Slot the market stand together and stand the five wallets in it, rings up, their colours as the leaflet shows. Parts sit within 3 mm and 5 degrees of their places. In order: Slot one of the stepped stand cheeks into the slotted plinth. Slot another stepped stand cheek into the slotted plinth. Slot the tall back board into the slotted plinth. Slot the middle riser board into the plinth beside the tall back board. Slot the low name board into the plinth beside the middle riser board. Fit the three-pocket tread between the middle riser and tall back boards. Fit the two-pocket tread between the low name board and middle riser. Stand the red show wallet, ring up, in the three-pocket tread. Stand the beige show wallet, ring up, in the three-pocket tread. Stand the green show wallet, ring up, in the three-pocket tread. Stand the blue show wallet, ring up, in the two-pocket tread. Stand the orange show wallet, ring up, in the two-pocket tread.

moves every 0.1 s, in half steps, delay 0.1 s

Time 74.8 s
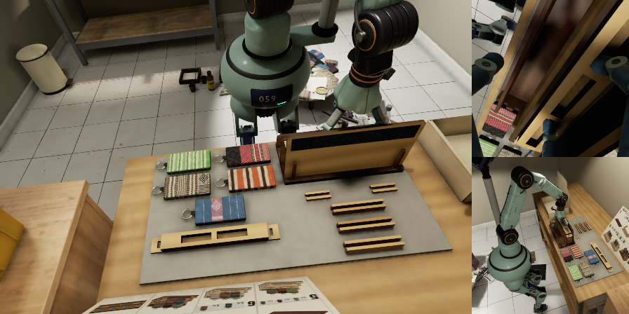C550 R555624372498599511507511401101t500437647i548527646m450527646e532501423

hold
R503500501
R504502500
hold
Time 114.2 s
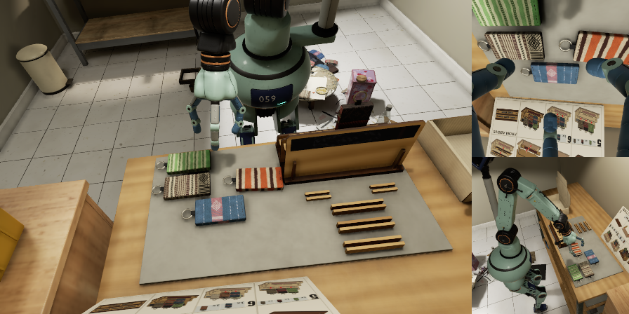C550 R476616364487595470590498456086t500449647i544525646m456525647e511492439

R400542469521464526500
R402542468524468524500
R403544466527470525500
R406546464528472522500
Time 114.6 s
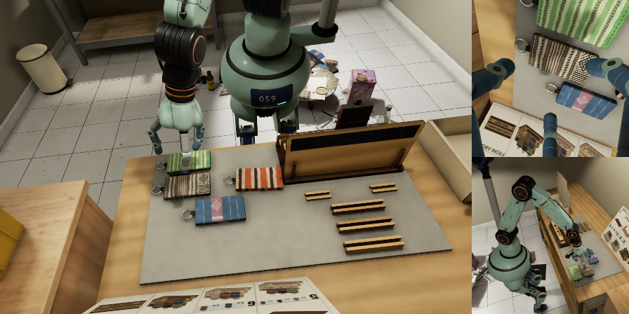C550 R454626358477596482597519483086t500449647i544525646m456525647e500501423

R410546467527476520500
R419542469523482516500
R440534475517488512500
R463524482510492508500
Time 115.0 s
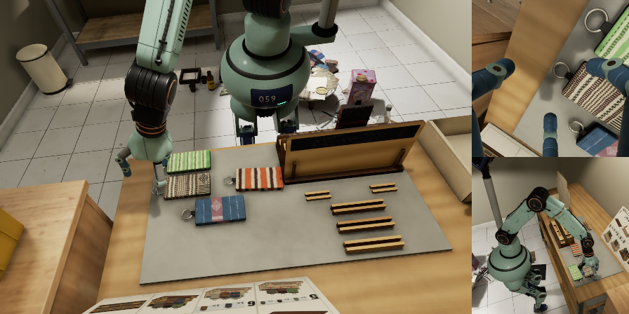C550 R435635352468595495595532504086t500449647i544525646m456525647e490514409

R482512489
hold
hold
hold
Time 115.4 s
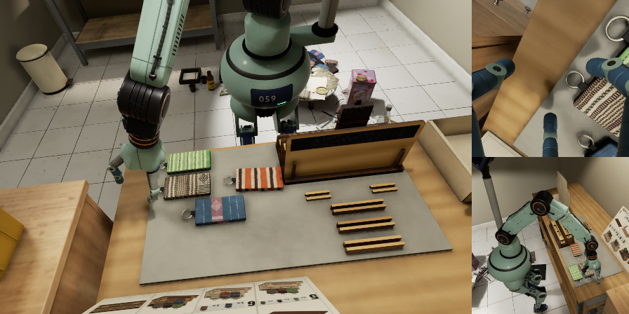C550 R431638350466594497594534507086t500449647i544525646m456525647e487519406

R500510504
R497520508
R498530505
R499532503
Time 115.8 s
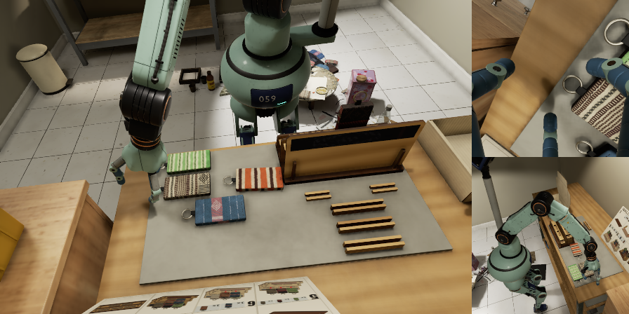C550 R431640351466594497594534507086t500449647i544525646m456525647e487520405

R500530500
R502524499
R509514500
R517504503
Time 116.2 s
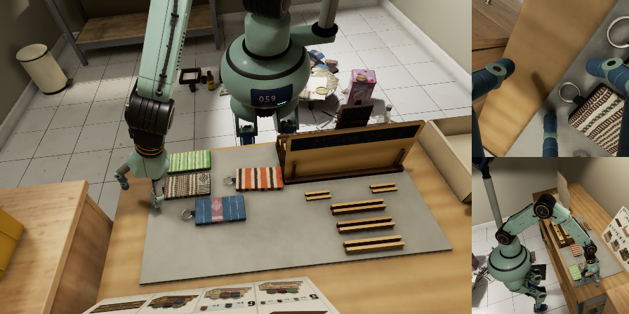C550 R432647351466594497594534507086t500449647i544525646m456525647e486523403

R521500503
R524500500
R524500500
R521500501
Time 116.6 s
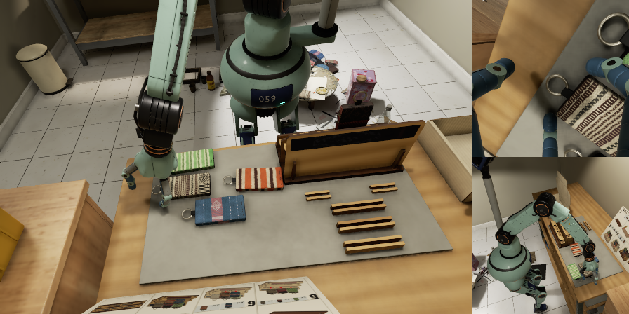C550 R436647352466594497594534507086t500449647i544525646m456525646e488522403

hold
hold
hold
R504502500t500505500i495498500m505498500
R506504499
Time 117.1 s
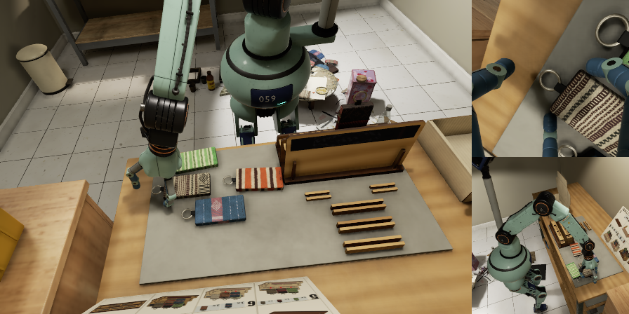C550 R438647352466594497594534507086t500449647i544525646m456525646e489521403

R504504500t500505500m505498500
R503504501t500505500i495498500m504498500
R503504501t500501500i499500500m501500500
Rt500503500i495498500m505498500
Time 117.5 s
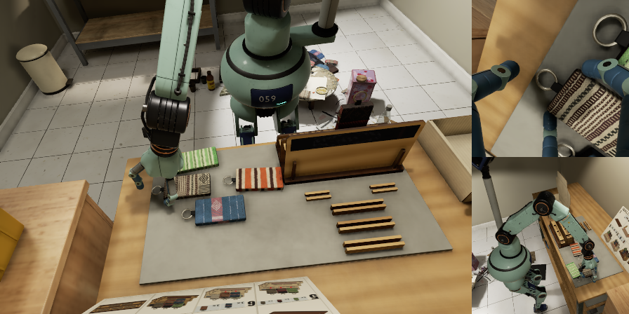C550 R439647352466594497594534507075t500455647i541522646m460522646e489521403

R500498500501500497500t500506499i490496499m510496499
R500492500501500493500t500509498i486494498m514493498
R500484500500500487500
R500478500502500481500t500497501i498502501m502501500
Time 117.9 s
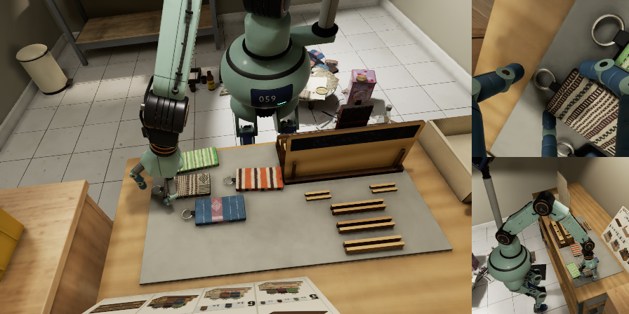C550 R439646352468595498595532507067t500461646i538519646m462520646e489521403

R503472501502500477500i498504500m502504500
R506468499501500473500i498504500
R513464500503500468500i497502500m503503500
R521462501503498463500t500499500i496501500
